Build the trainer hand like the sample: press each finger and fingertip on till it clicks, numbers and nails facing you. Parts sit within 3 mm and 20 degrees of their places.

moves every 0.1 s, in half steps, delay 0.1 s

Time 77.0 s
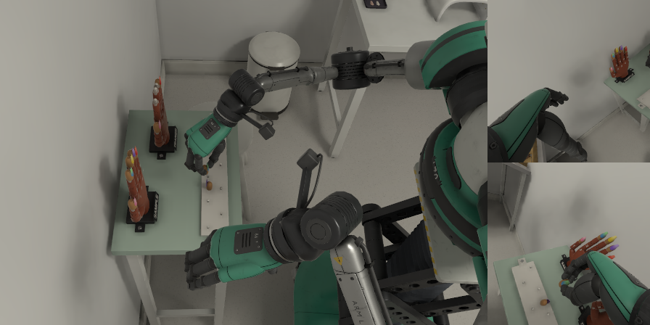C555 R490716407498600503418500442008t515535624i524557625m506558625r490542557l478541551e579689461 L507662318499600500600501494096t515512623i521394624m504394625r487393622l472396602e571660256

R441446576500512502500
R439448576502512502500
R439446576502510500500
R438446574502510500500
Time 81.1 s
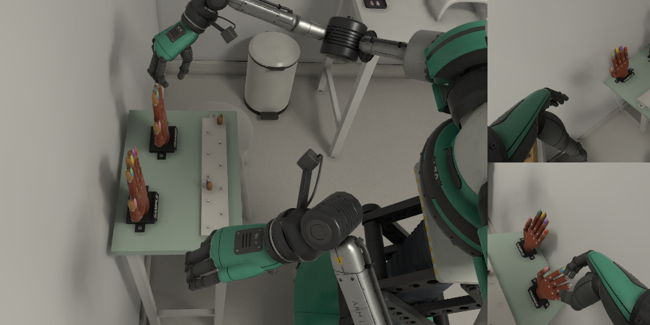C555 R475696450495600501413496450029t514525624i523569626m507569626r490541561l479540555e576676468 L507662318499600500600501494096t515512623i521394624m504394625r487393622l472396602e571660256

R566586541
R566586541501502496500l500500502
R566586543501504496500r500501501
R564586542r500501501l500500502
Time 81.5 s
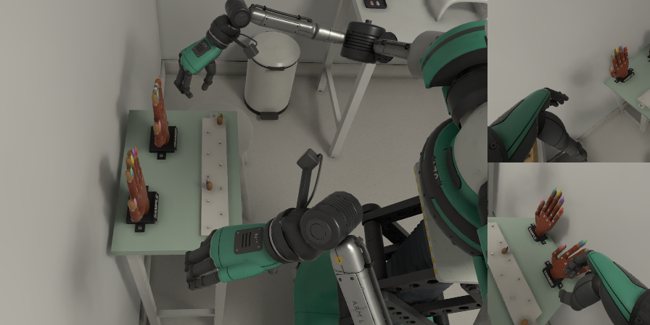C555 R489714459496600502412498452029t515525624i524569626m507569626r490539565l478539557e592683476 L507662318499600500600501494096t515512623i521394624m504394625r487393622l472396602e571660256

R562590540500502498500r500501501
R555590535502502498500
R540586526502504498500l501500501
R526578515
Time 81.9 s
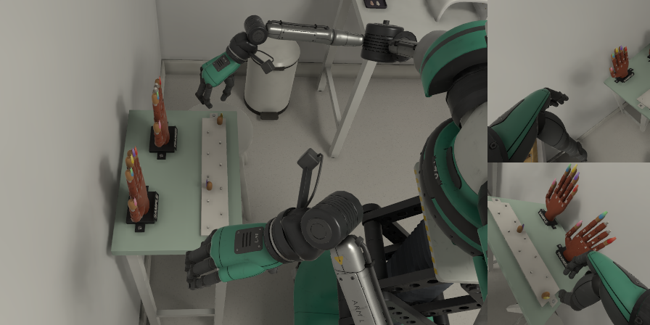C555 R500734466498600503411499454029t515525624i524569626m507569626r490540566l479539559e604686480 L507662318499600500600501494096t515512623i521394624m504394625r487393622l472396602e571660256

R512560508
R504542501
R500520500
hold
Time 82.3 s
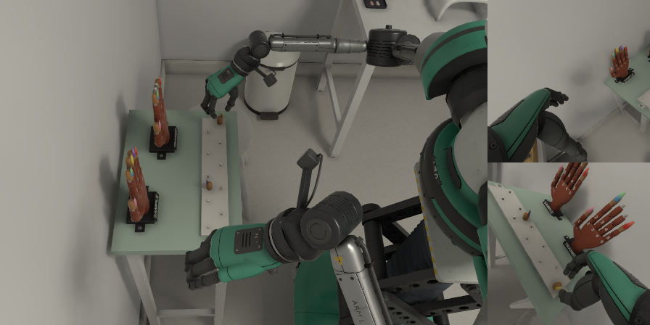C555 R501741467498600503411499454029t515525624i524569626m507569626r490540566l479539559e606689479 L507662318499600500600501494096t515512623i521394624m504394625r487393622l472396602e571660256

hold
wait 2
R500516502i500498499m500499499
R500530502t500507499i500495499m499496499r500500499l500500499
R502536502500500498500t500501500i500498500m500498500r500500501l500499500
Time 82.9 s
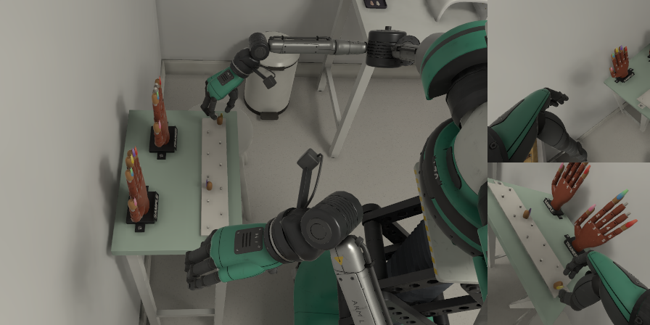C555 R501745467498600503411500454024t515528624i524566625m506567625r490540565l479539559e606690478 L507662318499600500600501494096t515512623i521394624m504394625r487393622l472396602e571660256

R502528500t500505499i500498500m500498500r500499500
R500516500t501513497i499494499m500494498r500500498l500500498
R500506500t500501500i500499500m500499500r500500499l500501500
Rt500495502i500502501m500502501r500500501l500500501
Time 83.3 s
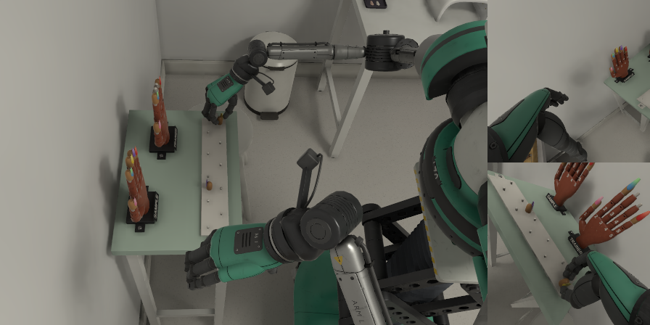C555 R502748467499600503411500454013t516535622i523563625m506563624r490540565l479539558e605691477 L507662318499600500600501494096t515512623i521394624m504394625r487393622l472396602e571660256

Rt499491502i501504501
Rt500499501i500498500m500498500
R502502500t500505500i500494500m500495500
Rt500506500m500495500
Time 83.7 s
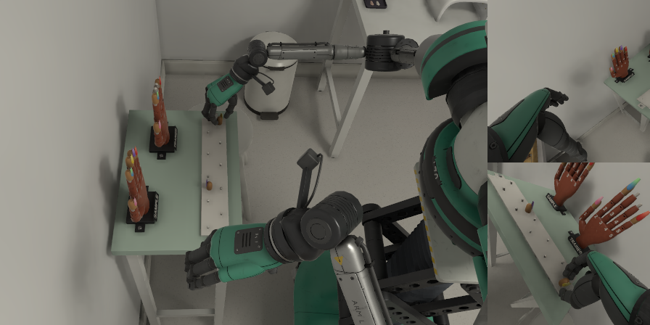C555 R502748467499600503411500454016t515531624i524562626m506563625r490540566l478539560e605691477 L507662318499600500600501494096t515512623i521394624m504394625r487393622l472396602e571660256

R500502500t500505500i500495500m500495500
Rt500505500i500494500m500495500
Rt500500499i500494500m500495500
Rt500505498i500498499m500499499r500500499
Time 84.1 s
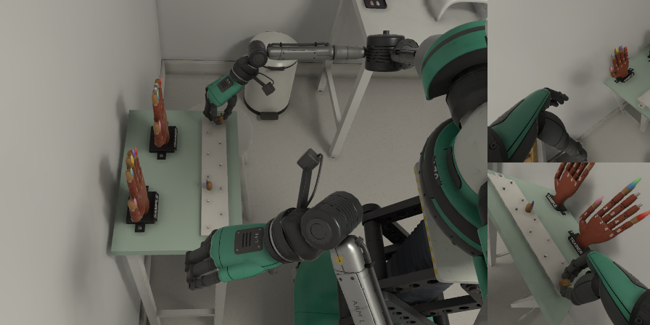C555 R501748467498600503411500454011t515532625i524558626m506559626r490540566l478539560e605691477 L507662318499600500600501494096t515512623i521394624m504394625r487393622l472396602e571660256

Rt501512496i499496497m500497497r500500498l501501498
Rt502519494i498494497m499494496r500500497
Ri498493497m499493497r500500497l501500497
R500496500t502516495i498492497r500500497l501500497
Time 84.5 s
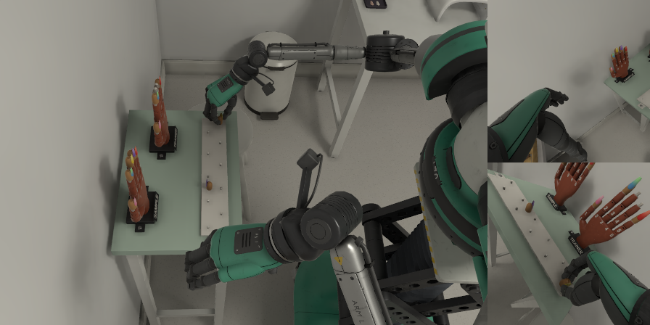C555 R502748467499600503411500454009t515535624i524558625m506560625r490540563l479539557e605691477 L507662318499600500600501494096t515512623i521394624m504394625r487393622l472396602e571660256

R500480500m500492497r500500497
R500458500500504500500r500500497l500500498
R500428500500512500500r500500497l500500498
R498408498500520500500
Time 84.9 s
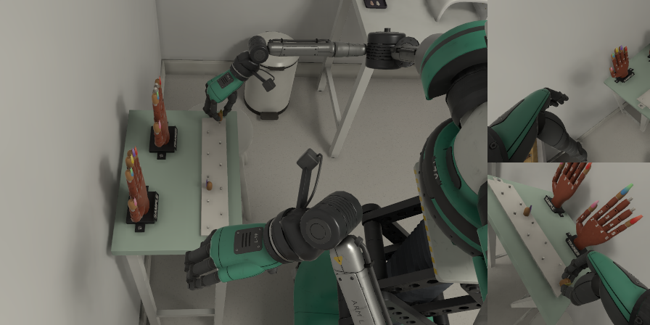C555 R501741467499600503410500457009t515535624i523558625m506559625r490540560l479539554e606689479 L507662318499600500600501494096t515512623i521394624m504394625r487393622l472396602e571660256

R488398492500526500500r500501497l500501498
R475400487500528500500
R457406479500526500500
R443414471500526500500r500501499l500501499
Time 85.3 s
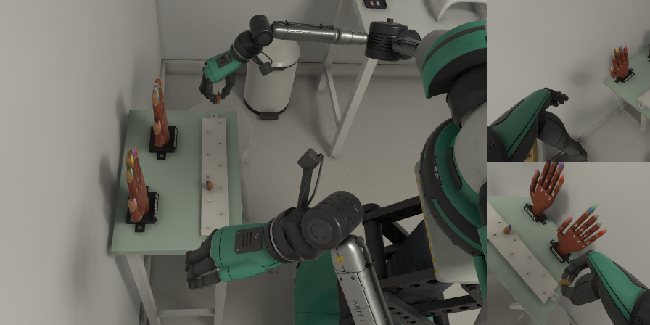C555 R497721465499600503403500474009t515535624i523558625m506559625r490540557l479540552e602685481 L508662318499600500600501494096t515512623i521394624m504394625r487393622l472396602e571660256

R431424466500526500500
R427430462500528500500
R424434461502528502500r499501499l500501499
R424434461502526502500
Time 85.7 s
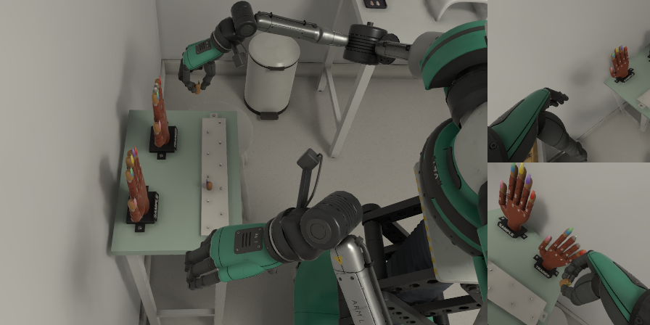C555 R482707457500600503400500494009t515535624i523558625m506559625r490541557l478542551e585683472 L507662318499600500600501494096t515512623i521394624m504394625r487393622l472396602e571660256

R426436460500526502500
R429438462500526502500
R436446467502522502500
R445458471502518502500
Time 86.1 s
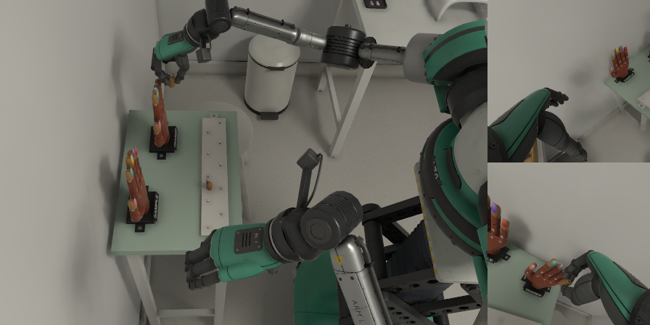C555 R466693449501600504401500513009t515535624i523558625m506559625r490542556l478542551e569676461 L507662318499600500600501494096t515512623i521394624m504394625r487393622l472396602e571660256

R461480480500512502500
R477496489500508500500
R491504496
hold
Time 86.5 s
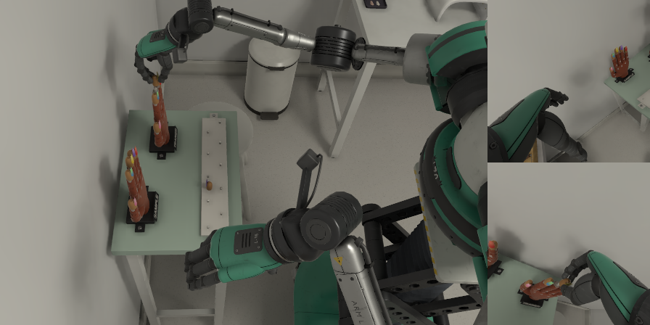C555 R462692447501600504402500518009t515535624i523558625m506559625r490542556l478542551e564672455 L507662318499600500600501494096t515512623i521394624m504394625r487393622l472396602e571660256

R500500502500500502500
hold
hold
hold
R500508500498506502500t502521492i498488496m499489495r500501500
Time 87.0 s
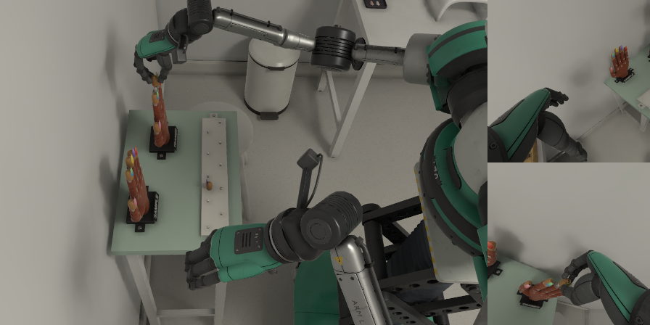C555 R462692447500600504402500518009t515535624i523558625m506559625r490542556l478542551e564672455 L507662318499600500600501494096t515512623i521394624m504394625r487393622l472396602e571660256

R500516498497514503500t502523491i498487495
R502518498m499488495
R502516498t503523491
R500516500
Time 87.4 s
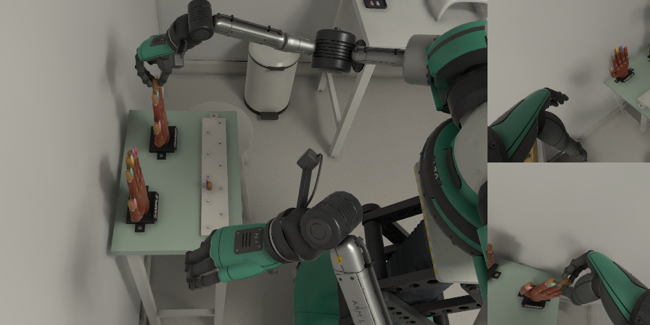C555 R462696447499600503403499524007t514536624i524557625m505558625r490543556l478542551e565674455 L507662318499600500600501494096t515512623i521394624m504394625r487393622l472396602e571660256

R500516502
R502520502
R502528502
R502534502
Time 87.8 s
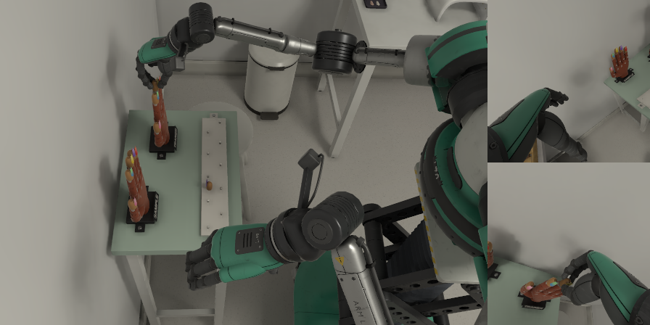C555 R462697447498600503403498524007t514536624i524557625m505558625r490543556l478542551e566675455 L508662318499600500600501494096t515512623i521394624m504394625r487393622l472396602e571660256

R500538502
R500540502t503524490
R500536502e505508505
Re505506505
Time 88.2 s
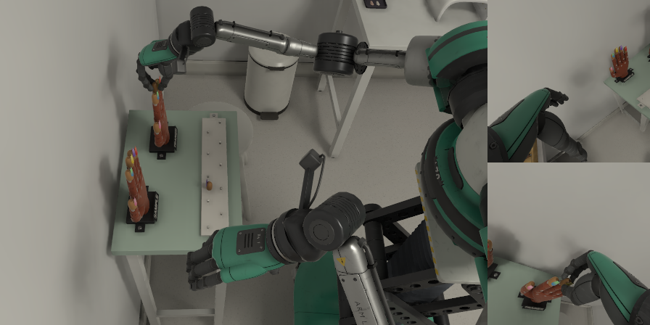C555 R462699447497600503403496524007t514536624i524557625m505558624r490543556l478542551e566676455 L508662318499600500600501494096t515512623i521394624m504394625r487393622l472396602e571660256

R500536502
hold
hold
R500516502t502518494i498491497m501492497
R500500500t501506498i499497499m500497499
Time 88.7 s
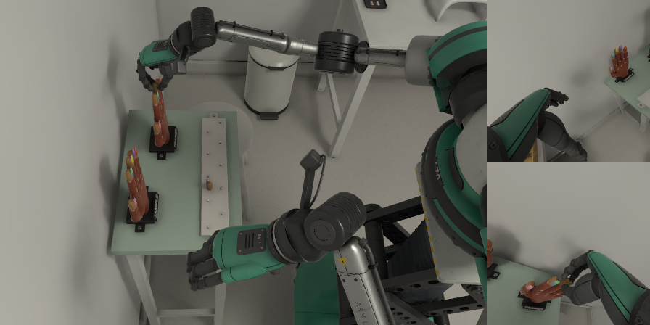C555 R462698447498600503403497524007t514536624i524558625m505559625r490543556l478542551e566676456 L508662318499600500600501494096t515512623i521394624m504394625r487393622l472396602e571660256

R498496500t500499500i500500499m499500500
R500494500t500499500i500501500m499501500
R502480500500496500500t500499500i500502500m500502500
R502464500500490500500t500499500i500502500m500503500
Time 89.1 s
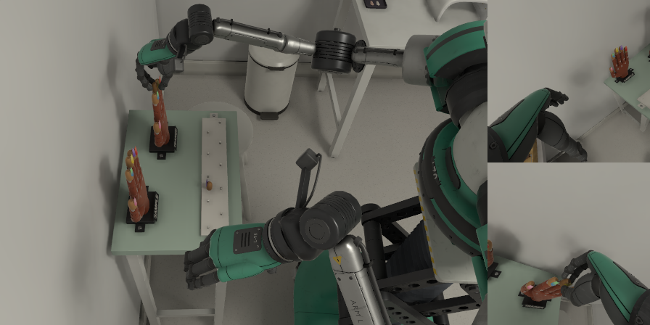C555 R462697447499600503403499523011t514534624i525559625m504560625r490543556l478542551e565675456 L507662318499600500600501494096t515512623i521394624m504394625r487393622l472396602e571660256

R502448500500478500500t500495500i500506500m500506500r500499501l500499501
R505444495500468500500t500492500i500509500m501507500r500497503l500500503
R515450485500464500500t501493500r500498506l500499504
R525464474500462498500i499504500m502503500l501498506
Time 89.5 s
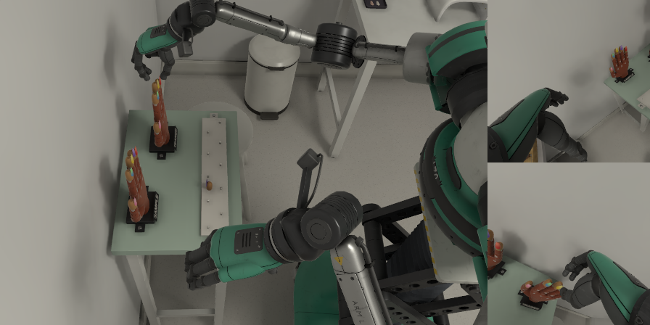C555 R463686445498600502400498504026t514527624i524568625m505567625r490540559l478542554e565671457 L507662318499600500600501494096t515512623i521394624m504394625r487393622l472396602e571660256

R534496466502462498500r500500503
R537524463500462498500r500500502l500500502
R535542462500462498500r500500502l500500502
R531546465500462498500r500500502
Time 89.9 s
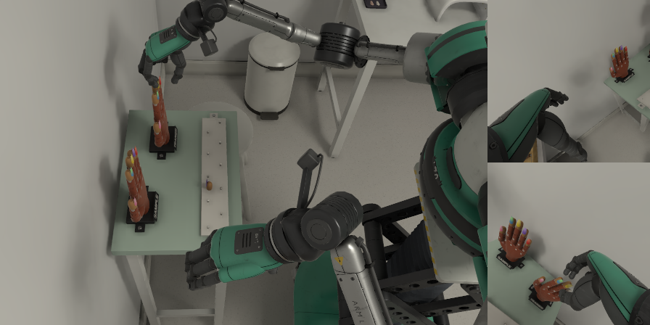C555 R470689438499600503403499477028t515525624i524569625m506568625r490540563l478540558e568675460 L507662318499600500600501494096t515512623i521394624m504394625r487393622l472396602e571660256

R532548467500462498500r500500502l501499502
R534548466498460498500r500500502
R533546464498460498500
R532546467500462500500
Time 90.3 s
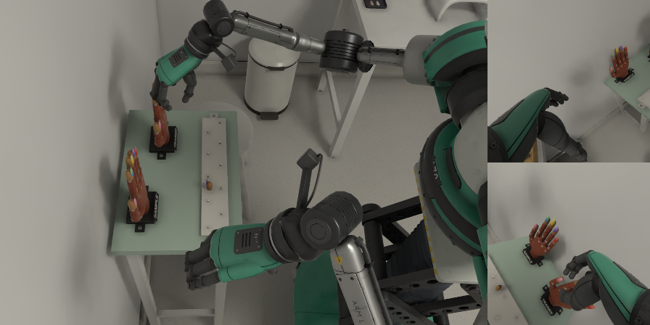C555 R477699431499600502413500451028t515525624i524569625m506568625r490540566l479539560e573681461 L507662318499600500600501494096t515512623i521394624m504394625r487393622l472396602e571660256

R532546467500462500500
R532548467500462498500
R531546465500462498500
R533546464500462498500
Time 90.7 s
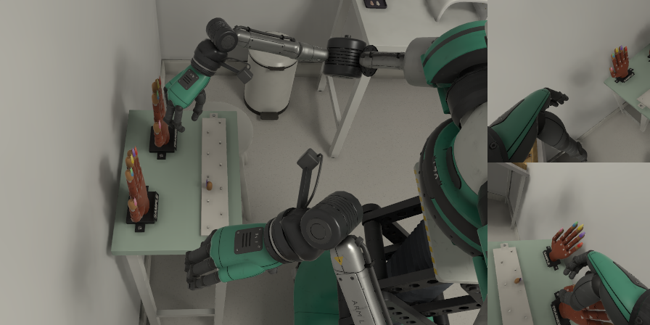C555 R483708424499600502429500430028t515525624i524569625m506568625r490540566l479539560e575685461 L507662318499600500600501494096t515512623i521394624m504394625r487393622l472396602e571660256

R531546465498462498500
R532546467498462498500
R532548467500462498500
R530550467500462498500
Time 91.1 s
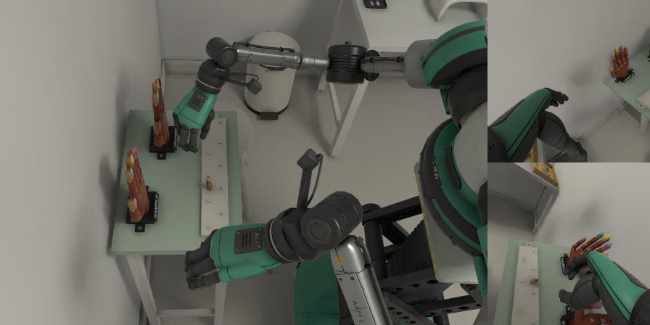C555 R490719416499600500454500411028t515525624i524569625m506568625r490540566l479539560e577689460 L507662318499600500600501494096t515512623i521394624m504394625r487393622l472396602e571660256

R526552470500460500500
R524554477500462500500
R518558480500462498500
R515560485500462498500
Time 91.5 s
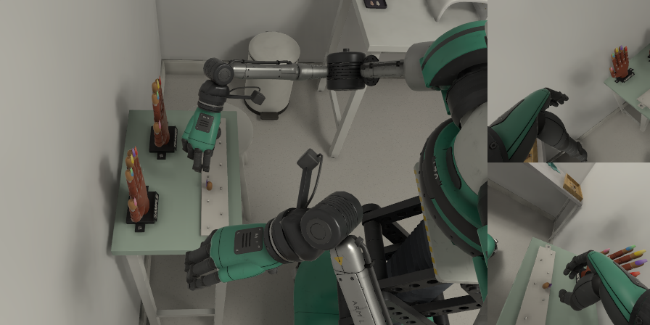C555 R495729412500600500476500403028t515525624i524569625m506568625r490540566l479539560e577691456 L507662318499600500600501494096t515512623i521394624m504394625r487393622l472396602e571660256

R508554490500466500500
R505546493500472500500
R502536498500482500500
R502528500500490500500
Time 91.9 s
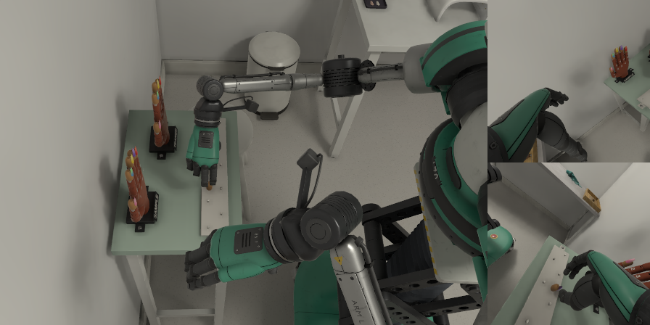C555 R496739410500600499496499400028t515525624i524569625m506568625r490540566l479539560e574692451 L507662318499600500600501494096t515512623i521394624m504394625r487393622l472396602e571660256

R502516500
hold
R500500500
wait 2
R498518502502502500500i500501500
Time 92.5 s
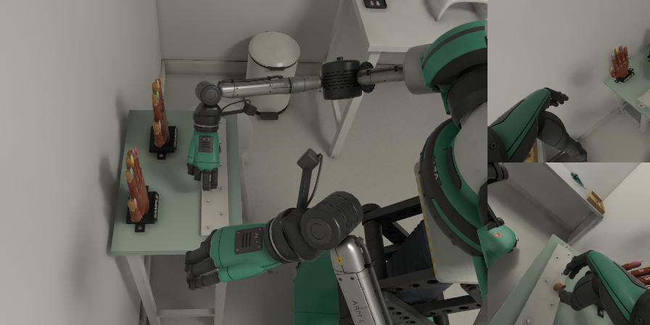C555 R496741410500600499497499400028t515525624i524569625m506568625r490540566l479539560e574692451 L507662318499600500600501494096t515512623i521394624m504394625r487393622l472396602e571660256

R497534505t500507499i500498500m500497500r500500499l500500499
R497540503t500501500i500499500m500499500r500501500
R498532502t500505500i500498500m500498500
R500520500t501513497i499493499m500494498r500501498l500500498
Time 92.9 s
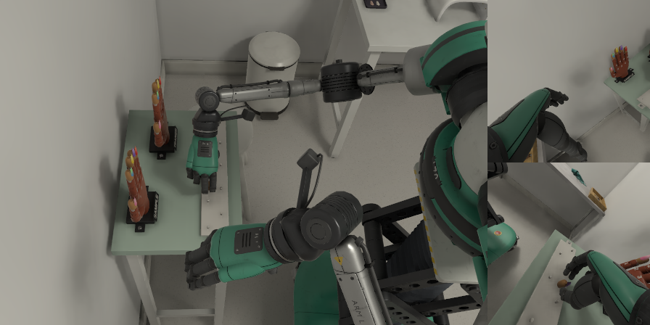C555 R495748411500600500496500400024t515528624i523568625m506567625r490541566l479539559e573693449 L507662318499600500600501494096t515512623i521394624m504394625r487393622l472396602e571660256

Rt500501500i500499500m500499500r500499500l500500501
Rt500495501m500502501r500499501
hold
Rt500499501i500499501m500498501
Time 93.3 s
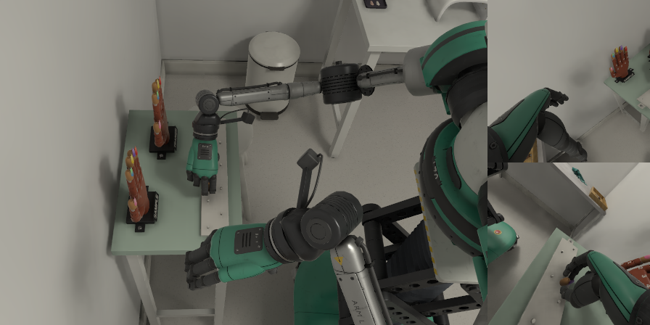C555 R495749411500600500496500400023t515528624i523566625m506567625r490540566l478539560e573693448 L507662318499600500600501494096t515512623i521394624m504394625r487393622l472396602e571660256

Rt500504500i500497500m500495500
Rt500505500i500495500m500495500
Rt500505500i500495500m500495500
Rt500504500i500496500m500495500
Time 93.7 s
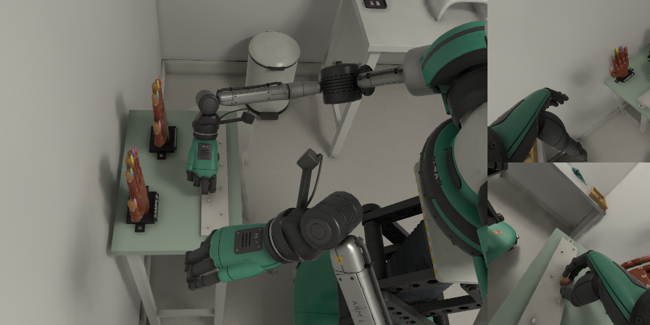C555 R495749411500600500496500400013t515533624i523562625m506561625r490540566l478539560e573693448 L507662318499600500600501494096t515512623i521394624m504394625r487393622l472396602e571660256

Rt500504500i500495500m500495500
Rt500499500i500495500m500499500
Rt500502499i500499499m500498499
Rt500508498i499498499m500496498r500500499l501500498
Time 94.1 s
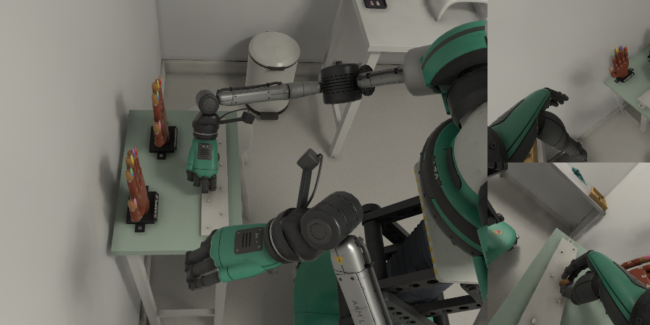C555 R495749411500600500496500400010t515533625i524558626m506558626r490540566l478539560e573693448 L507662318499600500600501494096t515512623i521394624m504394625r487393622l472396602e571660256

Rt501512497i499498499r500500497l501500497
R500500500500502500500t501510497
R500498500500518500500t500509497i500495498m499495498r500500497l501500497
R500498500500540500500r500500497
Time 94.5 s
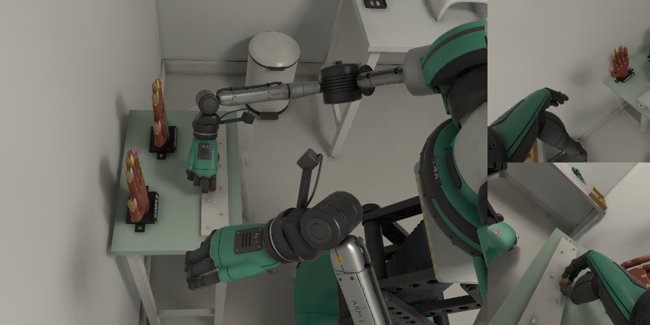C555 R495749411500600500492500400008t516536624i524559626m506558626r490540563l479539557e574694449 L507662318499600500600501494096t515512623i521394624m504394625r487393622l472396602e571660256

R502498500500562500500t500509497l501500498
R502498500498576502500r500500497l500500498e560528540
R502498500498582502500t500510497m500494498l500500498
R500498500498582500500t500511496i498495498m500494497r500501497l500500498
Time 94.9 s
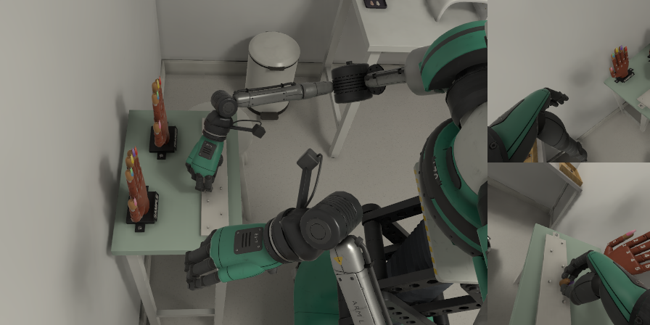C555 R495749411500600501440501420007t516536624i524558625m506558626r490540559l479539554e585699456 L507662318499600500600501494096t515512623i521394624m504394625r487393622l472396602e571660256

R500498498498584500500t500512496i498494498m500493497l500501498
R500498498498584500500r500501498
R500498500498584500500l500501499
R500498500498584500500r500501499l500501499
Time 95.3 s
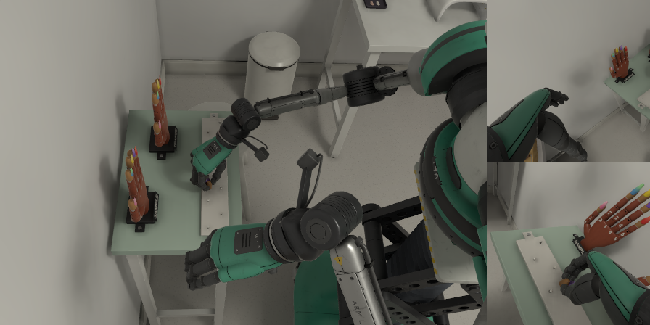C555 R495749411500600500406500466007t516536624i523559625m506557625r490541557l479540552e593704456 L507662318499600500600501494096t515512623i521394624m504394625r487393622l472396602e571660256

R500500500498584500500
R500500498500584500500
R500500500500584500500r499501499l500501499
R500500500500584500500
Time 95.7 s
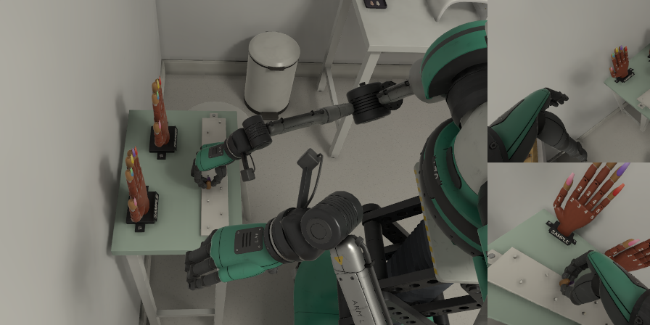C555 R495749411499600500403499523007t516536624i523559625m506557625r490542556l478542551e595711445 L507662318499600500600501494096t515512623i521394624m504394625r487393622l472396602e571660256

R500502500500584498500
R502502498500582498500e464496444
R502502498500570498500e453482473
R500502500502556500500
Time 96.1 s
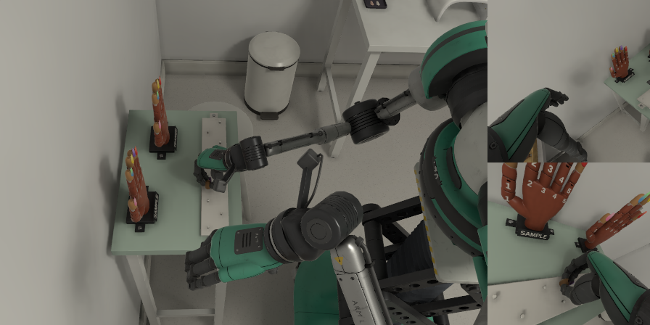C555 R495749411499600500428500569007t516536624i523559625m506557625r490542556l478542551e590711435 L507662318499600500600501494096t515512623i521394624m504394625r487393622l472396602e571660256

R500502500502532498500e476490483
R500500498500512498500
hold
R502498500500500500500
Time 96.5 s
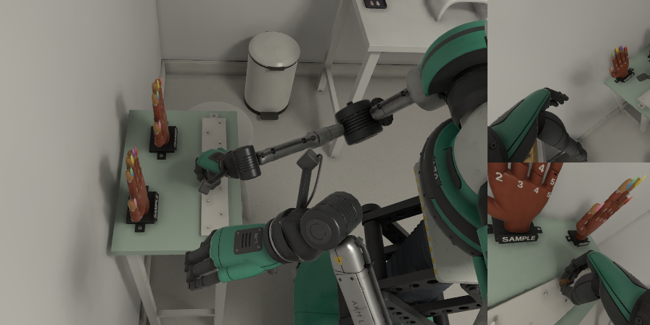C555 R495749411500600500435500576007t516536624i523559625m506557625r490542556l478542551e587710433 L507662318499600500600501494096t515512623i521394624m504394625r487393622l472396602e571660256

hold
hold
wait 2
R500500500t499506498i500497499m500497498
Rt499500500i500499500m500499500
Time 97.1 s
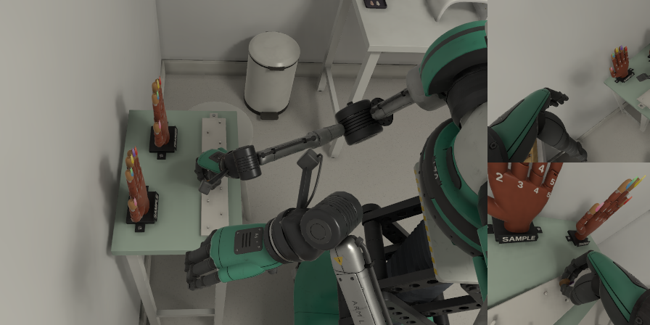C555 R495749411500600500435500576008t516535624i524559625m506558625r490542556l478542551e587710433 L507662318499600500600501494096t515512623i521394624m504394625r487393622l472396602e571660256

Rt500499500i500501500m500501500
Rt500499500i500502500m500502500
Rt500498500i500503500m500502500
Rt500498500i500503500m500503500
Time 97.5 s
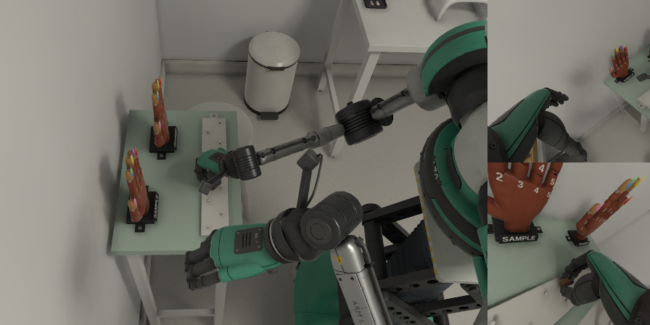C555 R495749411500600500435500576013t516533624i524561625m506560626r490542556l478542551e587710433 L507662318499600500600501494096t515512623i521394624m504394625r487393622l472396602e571660256

Rt500492500i500508500m500510500r500500503l500499503
Rm500509500r500499504
Rt500494500r500498508l501498506
Rl500499503
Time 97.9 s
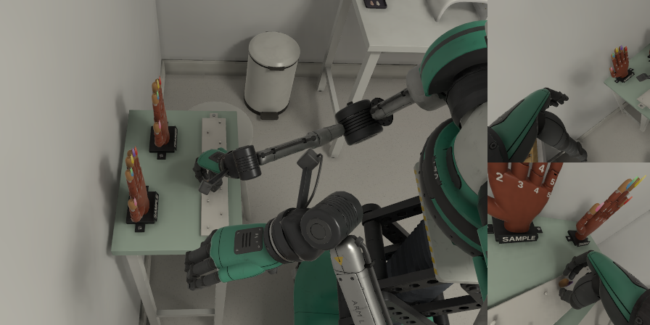C555 R495749411500600500435500576027t515526624i524568625m506569626r490541561l478540554e587710433 L507662318499600500600501494096t515512623i521394624m504394625r487393622l472396602e571660256

Rl500500503
Rr500500502l500500502
R500490500r500500502
R500472500500498500500
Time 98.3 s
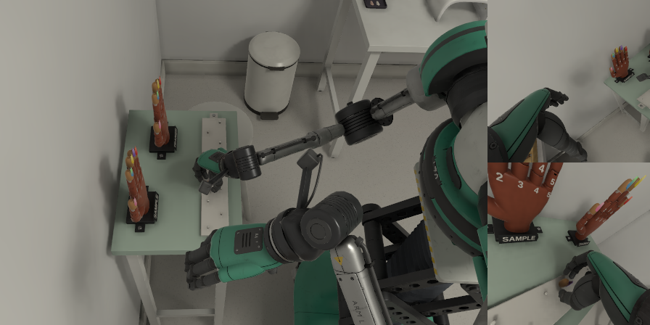C555 R495748411500600500435500576029t515525624i524569625m506569626r490540566l478540558e587710433 L507662318499600500600501494096t515512623i521394624m504394625r487393622l472396602e571660256

R498464500502488500500l501500501
R498468500504476499500
R500478500506466499500
R502480500506462499500l500499501
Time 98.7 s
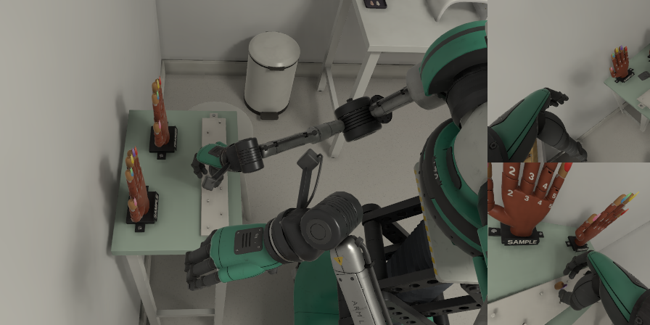C555 R495742411500600503422498563029t515525624i524569625m506569626r490540566l479540559e587709436 L507662318499600500600501494096t515512623i521394624m504394625r487393622l472396602e571660256

R502482500504462499500
R502480500504462499500
R502482500504462501500
R502482500506462501500
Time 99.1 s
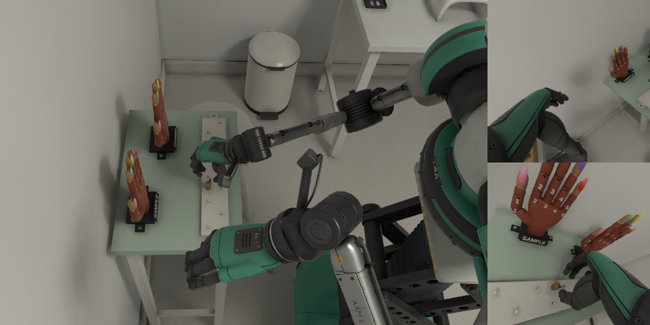C555 R495739411499600506410497543029t515525624i524569625m506569626r490540566l478539560e588708443 L507662318499600500600501494096t515512623i521394624m504394625r487393622l472396602e571660256

R502482500506462499500e502486536
R502480498506462499500
R500480498504462499500
R502482500504462499500
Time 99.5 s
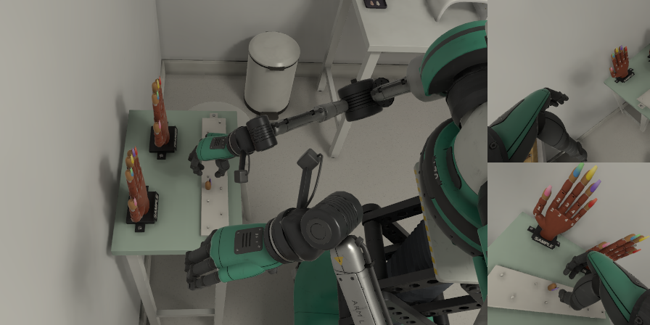C555 R495735411498600510401497514029t515525624i524569625m506569626r490540566l478539560e589705450 L507662318499600500600501494096t515512623i521394624m504394625r487393622l472396602e571660256

R502482500504462499500
R504486499506462499500
R503496497506462499500
R502508500504462499500
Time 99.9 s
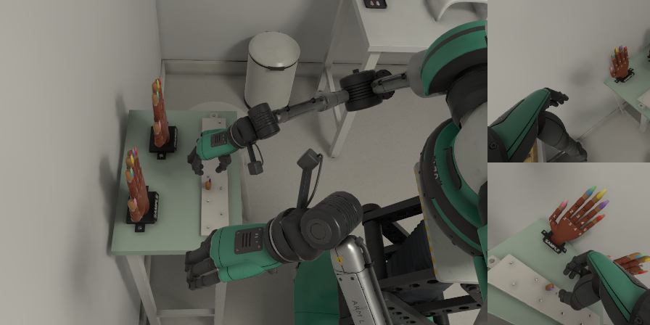C555 R496733410496599513401497486029t515525624i524569625m506569626r490540566l478539560e590703455 L507662318499600500600501494096t515512623i521394624m504394625r487393622l472396602e571660256

R502516500504462499500
R502518500504462499500
R502518498506462501500
R500518500504462501500
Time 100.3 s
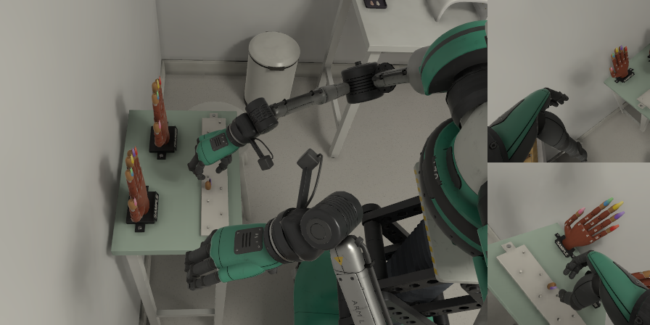C555 R496736410492599514408499460029t515525624i524569625m506569626r490540566l478539560e591701460 L507662318499600500600501494096t515512623i521394624m504394625r487393622l472396602e571660256

R500518500504466499500
R500514500504470499500
R502514500504478499500
R502518500502488500500
